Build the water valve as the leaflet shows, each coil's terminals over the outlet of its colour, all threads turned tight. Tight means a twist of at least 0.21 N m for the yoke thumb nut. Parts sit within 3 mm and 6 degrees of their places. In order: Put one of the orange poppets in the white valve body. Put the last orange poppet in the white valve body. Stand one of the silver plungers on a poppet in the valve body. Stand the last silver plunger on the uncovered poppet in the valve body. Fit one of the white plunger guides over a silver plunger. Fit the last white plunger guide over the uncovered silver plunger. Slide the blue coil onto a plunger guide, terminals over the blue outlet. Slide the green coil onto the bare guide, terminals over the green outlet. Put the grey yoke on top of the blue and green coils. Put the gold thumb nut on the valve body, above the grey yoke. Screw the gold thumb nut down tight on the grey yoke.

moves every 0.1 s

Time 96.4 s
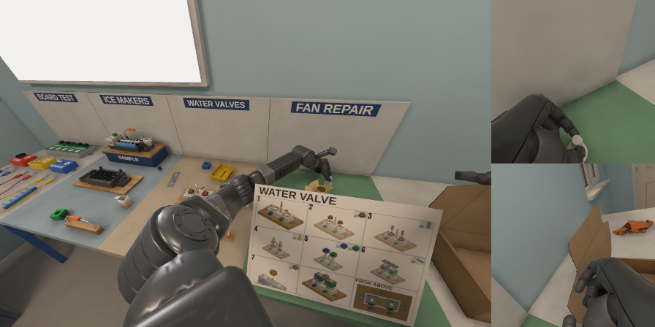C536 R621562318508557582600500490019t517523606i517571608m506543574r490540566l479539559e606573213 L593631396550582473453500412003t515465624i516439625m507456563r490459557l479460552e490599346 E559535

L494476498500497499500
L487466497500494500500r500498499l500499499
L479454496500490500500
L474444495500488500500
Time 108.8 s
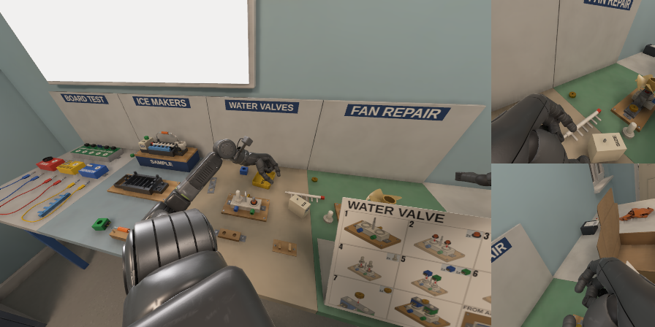C536 R621562318508557582600500491019t517523606i517571608m506543574r490540566l479539559e606573214 L524608372555571456437500422022t515478624i516427626m506457574r490460566l479460559e432609325 E559535

hold
hold
hold
hold
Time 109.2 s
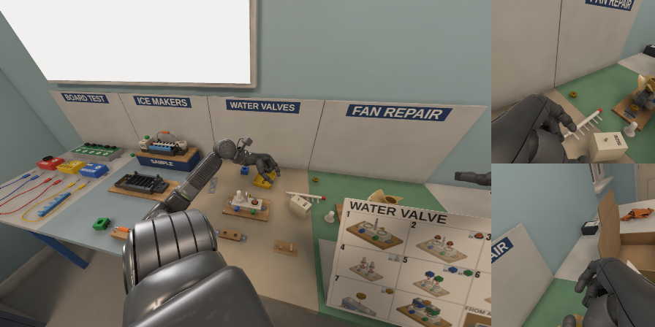C536 R621562318508557582600500490019t517523606i517571608m506543574r490540566l479539559e607573213 L525608372556570456438500422022t515478624i516427626m506457574r490460566l479460559e433609325 E559535

hold
E503501
E520503
E542507
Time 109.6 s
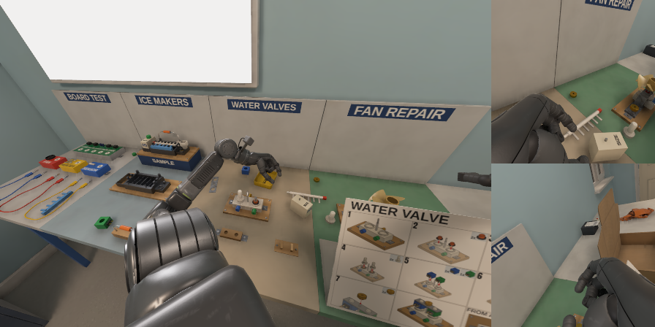C536 R622562317508557582599500490019t517523606i517571608m506543574r490540566l479539559e607573213 L526608372555570455437500422022t515478624i516427626m506457574r490460566l479460559e433609326 E559536

E555509
E547507
hold
hold
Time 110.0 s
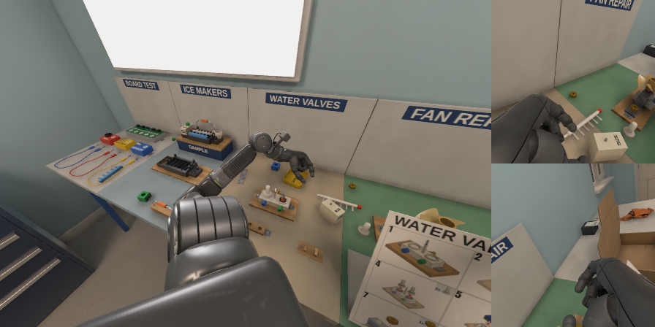C538 R638562290525557578595500469019t517523606i517571608m506543574r490540566l479539559e601572191 L555607364545570445422500437022t515478624i516427626m506457574r490460566l479460559e455608338 E572537

hold
hold
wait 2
L502499497500501500500
L511501490501505500500
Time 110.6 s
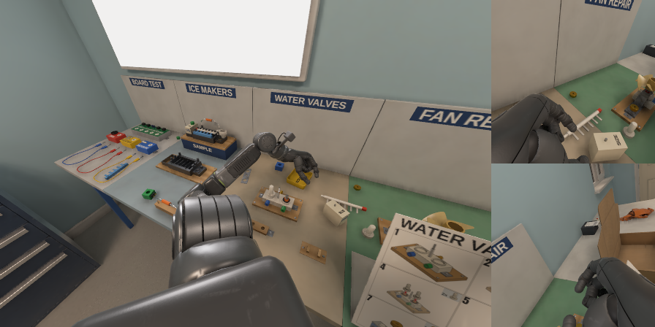C538 R639562288527557578595500468019t517523606i517571608m506543574r490540566l479539559e600572189 L557607363544570444421500439022t515478624i516427626m506457574r490460566l479460559e457608339 E572538

L524504481503509501500
L537507472505514502500
L545509465505518502500
L548510462505520502500
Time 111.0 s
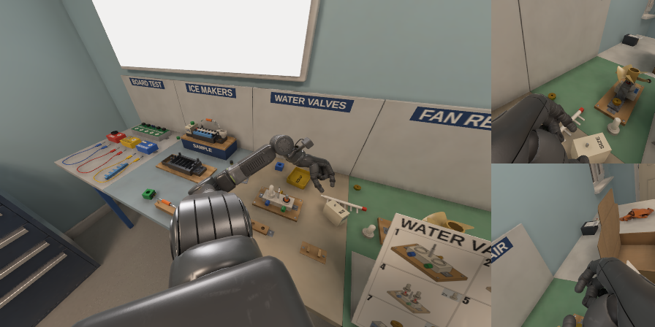C538 R639562288527557577595500467019t517523606i517571608m506543574r490540566l479539559e600572189 L571611353531574441411501455022t515478624i516427626m506457574r490460566l479460559e466605345 E572538

L549511461506520502500e551497513
L547510463506519502500
L544510465506519501500
L537511470505517501500
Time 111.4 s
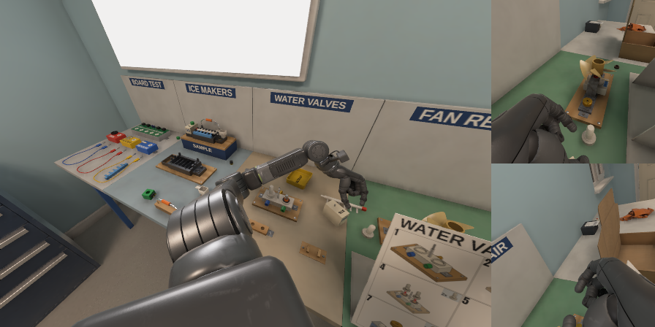C538 R639562288527557577595500467019t517523606i517571608m506543574r490540566l479539559e600572189 L587615339513579440402500479022t515478624i516427626m506457574r490460566l479460559e488605349 E572538

L529512475504513501500
L520514482502507500500
L511515489
L504510494500500500500
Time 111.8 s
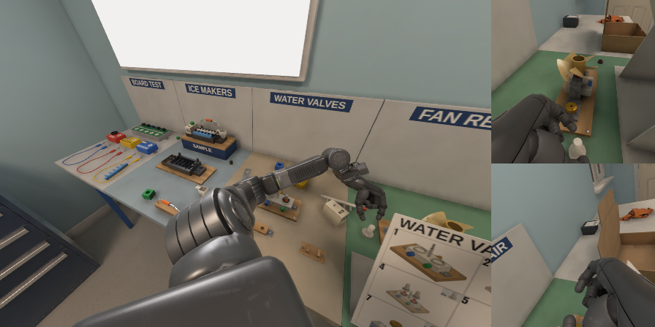C538 R638562288526557577595500468019t517523606i517571608m506543574r490540566l479539559e600572190 L598622331503582443400500495022t515478624i516427626m506457574r490460566l479460559e499607346 E572538

hold
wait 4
L499498499
hold
hold
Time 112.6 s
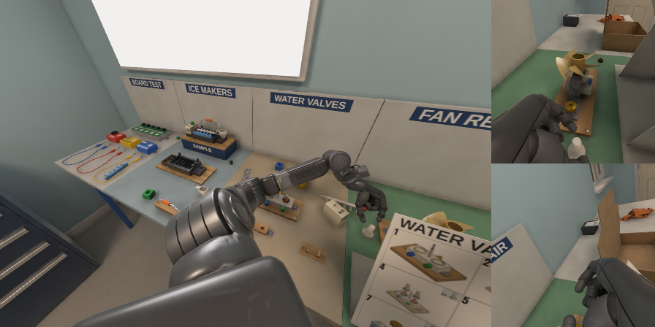C538 R638562288526557578595500468019t517523606i517571608m506543574r490540566l479539559e600572190 L599623330503582443400500495022t515478624i516427626m506457574r490460566l479460559e500607346 E572538

hold
L505505499t500498500i500503499
L511512498t500492499i500509498m500500499r500500499
L512516497t500498500i500503500m500499500r500499500
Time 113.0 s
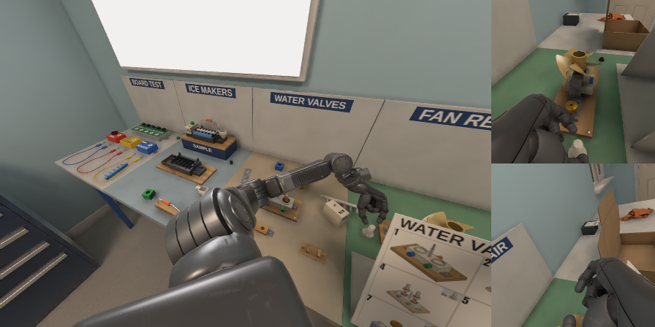C538 R638562288527557578595500468019t517523606i517571608m506543574r490540566l479539559e600572190 L602627330503582442400500495015t515475624i516433625m506457574r490460566l479460559e502608344 E572538

L507516497t500492499i500508499m500500498r500499498l500500499
L503515497t500502501i500497501m500500501r500500501l500500501
L500512497501500499500
L499506497i499495501
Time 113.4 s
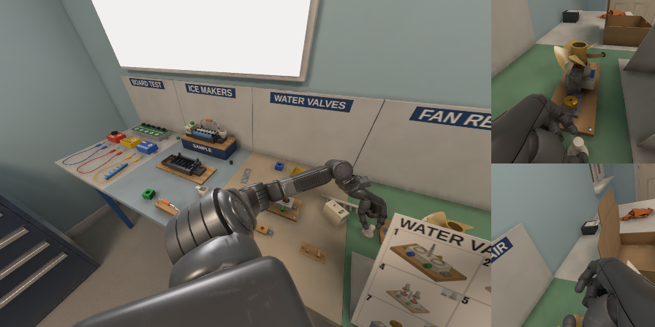C538 R638562288526557577595500468019t517523606i517571608m506543574r490540566l479539559e600572190 L603633329503582443400500495015t515474625i516432625m506457574r490460566l478461559e503610342 E572538

Lt500502500
L500498499500500500500
hold
hold
Lt500494500i500507500
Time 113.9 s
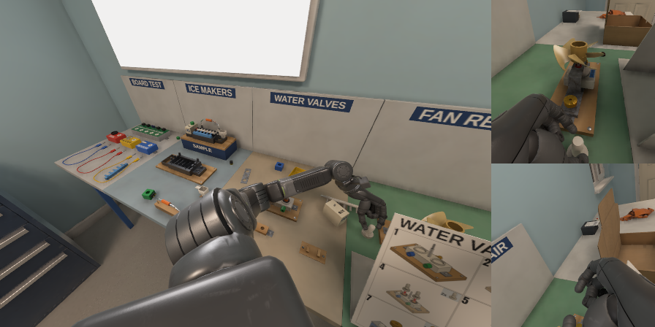C538 R638562288526557578595500468019t517523606i517571608m506543574r490540566l479539559e600572190 L603633329503582443400500495018t515476625i515430626m506456574r490460566l478460560e503610342 E572538

hold
Lt500494500i501507500
Lt500495500i501507500
Lt500495500i501507500
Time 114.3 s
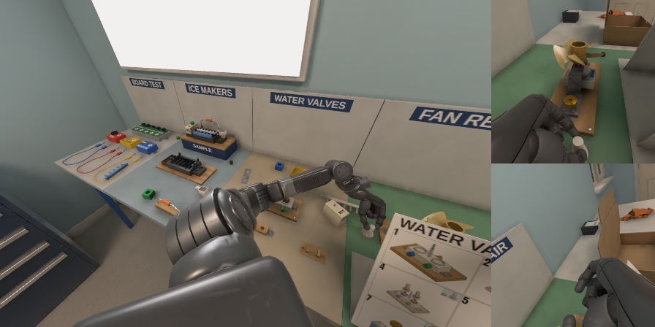C538 R638562288526557578595500468019t517523606i517571608m506543574r490540566l479539559e600572190 L603633329503582443400500495008t515470625i516437626m506457574r490460566l478461560e503610342 E572538

Lt500495500i501507500
Lt500495498i500506498m500500499r500500499l501500499
Lt501489496i502511495m500500497r500500497l501500498
Lt502482493i503517492l501500497
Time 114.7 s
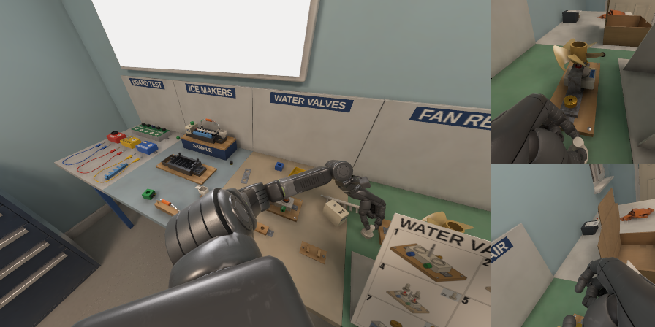C538 R638562288526557578595500468019t517523606i517571608m506543574r490540566l479539559e600572190 L603633329503582443400500495005t515469625i516441626m506456573r490460565l479460559e503610342 E572538

Lm500500497r500500497
L499497498t501482494m500500497r500500497l500500497
L499495498i502517494m500500497r500500497
L499491499m500500497r500500497l500500498
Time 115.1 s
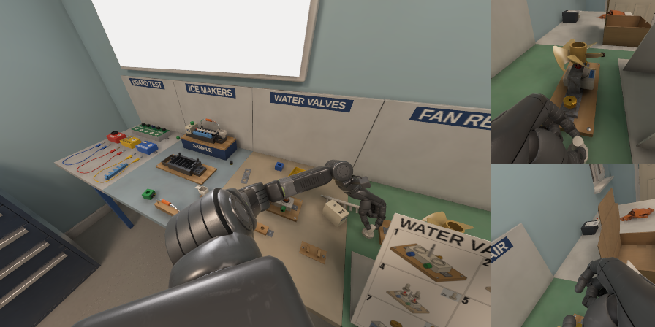C538 R638562288526557578595500468019t517523606i517571608m506543574r490540566l479539559e600572190 L603632329503582443400500495004t515468624i517441625m506456570r490460562l479460556e503610342 E572538

L500487499m500500497r500500497l500499498
L496479501500499500500
L490470504500497500500t502483494m500500497r500499497l500499498
L483459507500494500500
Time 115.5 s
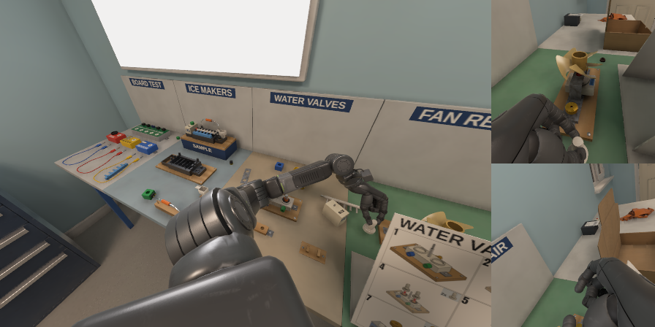C538 R638562288526557578595500468019t517523606i517571608m506543574r490540566l479539559e600572190 L601624330504582443400500493004t515468624i516441626m506456567r490460559l479459553e501608345 E572538

L477451509500492500500m500500497l500499498
L470448512500490500500r499499499
L462453515500489500500
L454464519500490501500m500499499r500499499
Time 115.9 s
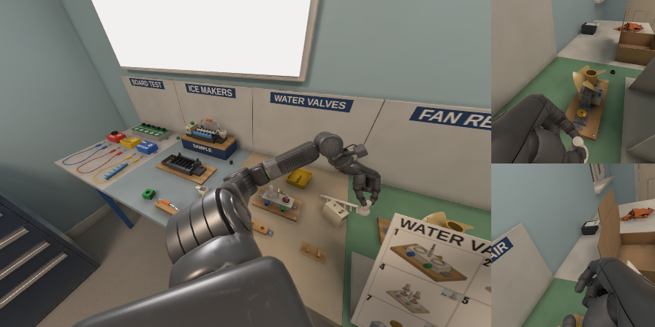C538 R638562288526557578595500468019t517523606i517571608m506543574r490540566l479539559e600572190 L590605336513582444402501479004t515467624i516441626m506456564r490459557l478458552e490600352 E572538

L448477522499490500500e448488506
L444488524499490500500e446498495
L442496525500491500500r499498499e450509485
L442498526500491501500e458516478
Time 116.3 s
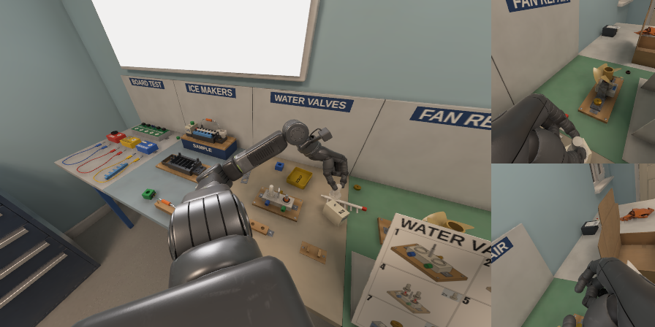C538 R639562288526557578595500468019t517523606i517571608m506543574r490540566l479539559e600572189 L571598344520582446406501466005t515467624i516441626m507455563r490458556l478458551e468598350 E572538

L442501526500491501500
L444504525500491501500
L447509524500491501500
L457516519499492501500
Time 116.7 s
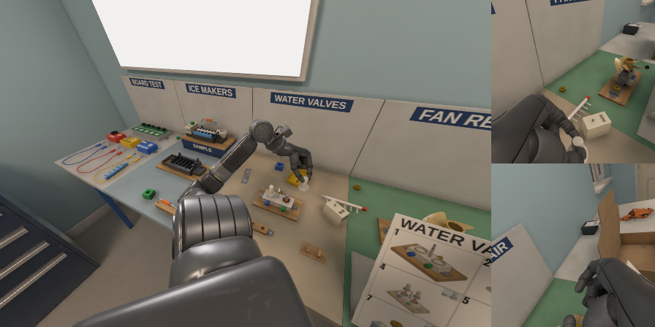C538 R639562288526557578595500468019t517523606i517571608m506543574r490540566l479539559e600572189 L548599355527582450411501454004t515467624i516441626m507455563r489457556l478458551e455607339 E572538

L470525513499493501500
L483529507500495500500
L491526503
L496517501
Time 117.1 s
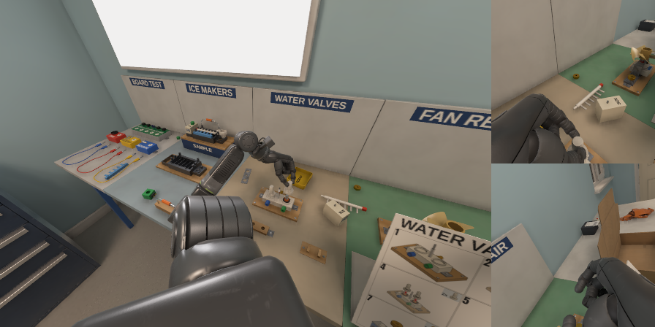C538 R639562288526557578595500468019t517523606i517571608m506543574r490540566l479539559e601572189 L537610360532582452416500446004t515467624i516441626m507455563r489457556l478458551e451613329 E572538

L499508500
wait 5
L501499499
hold
hold
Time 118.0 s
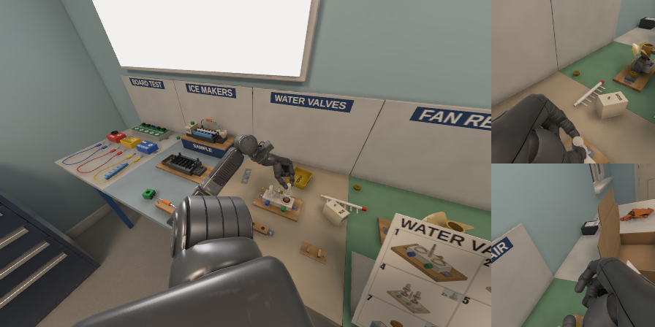C538 R639562288527557578595500468019t517523606i517571608m506543574r490540566l479539559e600572190 L536613361531582452416500446004t515467624i516441626m507455563r489457556l478458551e450614328 E572538

hold
L501501500497500502500
L501502501495500504500
L501503501496500504500
